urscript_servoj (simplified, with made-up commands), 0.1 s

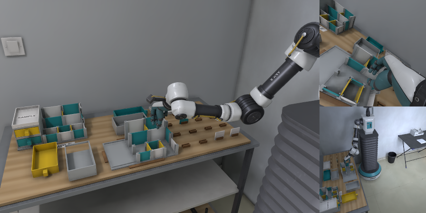R joints 19 17 84 -22 -92 81, 475 -454 147, 10 -3 -99, 6 -100 4, 16, tips 15 31 124, 24 62 125, 6 63 125, -10 40 66, -21 39 59. Torso joints 438. Base. Camera 797 409 692, -32 -84 -44, -94 35 3
servoj([0.3325, 0.2896, 1.4612, -0.3916, -1.6110, 1.4213])
rq_move(212)
set_thumb([0.015, 0.031, 0.124])
set_index([0.024, 0.062, 0.125])
set_middle([0.006, 0.063, 0.125])
set_ring([-0.010, 0.040, 0.066])
set_little([-0.021, 0.039, 0.059])
set_torso([0.438])
set_base([0.000, 0.000, 0.0000])

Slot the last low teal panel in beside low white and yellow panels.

servoj([0.2179, 0.4252, 1.6316, -0.2492, -1.6967, 1.4266])
rq_move(211)
set_ring([-0.010, 0.041, 0.066])
set_base([0.000, 0.000, 0.0005])
